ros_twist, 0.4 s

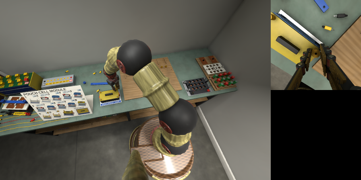R 496 323 97, 0 1 -100, 74 -67 0, 25. Camera 40 190 942, 45 -5 -89, -9 -100 0

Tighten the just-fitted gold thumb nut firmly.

twist: {linear: {x: -0.001, y: -0.002, z: 0.000}, angular: {x: 0.00, y: 0.00, z: 0.17}}
gripper: {position: 0.037}
